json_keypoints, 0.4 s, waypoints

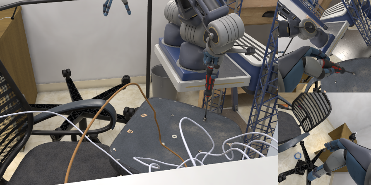R 521 7 951, 0 0 -100, 100 0 0, 81, tips 13 -10 103, 18 89 104, 3 90 105, -11 90 102. L 257 427 857, -1 -4 -100, 20 98 -4, 21, tips 13 -20 104, 20 -52 104, 6 -55 105, -8 -37 47. Camera 650 1224 1289, -16 -84 -51, -98 18 1
{"right": {"points": [520.9, 7.4, 1071.4, 470.4, 7.3, 951.5, 571.0, 7.3, 951.3], "thumb": [12.5, -10.3, 103.3], "index": [17.8, 89.0, 104.3], "middle": [3.3, 89.6, 105.3], "ring": [-10.6, 89.9, 102.2]}, "left": {"points": [257.5, 432.5, 976.8, 261.0, 447.1, 856.1, 252.7, 407.4, 857.8], "thumb": [13.0, -20.1, 104.1], "index": [19.7, -51.8, 104.5], "middle": [5.6, -54.7, 104.5], "ring": [-8.3, -36.5, 47.2]}}

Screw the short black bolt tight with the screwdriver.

{"right": {"points": [520.6, 7.5, 1071.5, 470.3, 7.5, 951.5, 570.9, 7.5, 951.5]}, "left": {"points": [255.0, 429.3, 978.0, 251.5, 435.5, 857.5, 266.5, 415.1, 858.7], "thumb": [13.4, -42.8, 97.0], "index": [19.0, -48.8, 103.6], "middle": [4.6, -38.7, 96.6], "ring": [-8.3, -36.5, 47.3]}}
